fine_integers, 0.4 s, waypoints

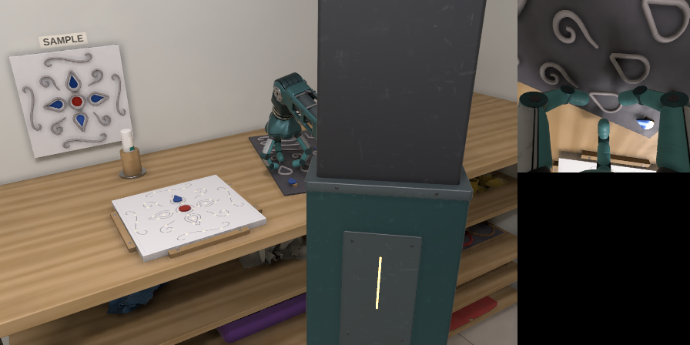R 362 248 21, 0 0 -100, -90 -43 0, 47, tips 0 -32 137, 27 16 137, -28 16 137. Base. Camera -808 30 538, 89 22 -41, 22 -97 -4
36184,24844,2099,26569,-16717,-5,4694,0,-3188,13667,2727,1574,13688,-2766,1597,13681,0,0,0

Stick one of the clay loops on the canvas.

36089,24798,531,26557,-16724,-6,4717,0,-3222,13708,2727,1597,13682,-2765,1619,13673,-19,0,-4
